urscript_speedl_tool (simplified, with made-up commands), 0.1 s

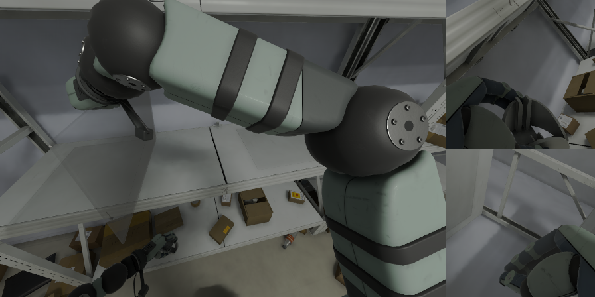R -253 134 323, -19 47 86, -97 0 -22, 0, tips 16 32 104, 17 43 105, 4 42 104, -10 39 102. L -214 696 222, 33 90 29, -43 42 -80, 45, tips 12 -8 104, 20 -67 105, 5 -65 105, -8 -36 47. Base. Head -6 39. Camera 1547, 0 63 78, 100 0 0

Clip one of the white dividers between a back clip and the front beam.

right: speedl(in_tool([-0.012, 0.000, -0.005, 0.00, -0.05, -0.01]), a=5)
right: rq_move(254)
right: set_thumb([-0.010, 0.002, 0.003])
right: set_index([0.000, 0.000, 0.000])
right: set_middle([0.000, 0.000, 0.000])
right: set_ring([0.000, 0.000, 0.000])
left: speedl(in_tool([0.000, 0.000, 0.000, 0.00, 0.00, 0.00]), a=5)
left: rq_move(158)
left: set_thumb([0.000, 0.000, 0.000])
left: set_index([0.000, 0.000, 0.000])
left: set_middle([0.000, 0.000, 0.000])
left: set_ring([0.000, 0.000, 0.000])
set_base([0.000, 0.000, 0.00])
set_head([0.00, 0.00])
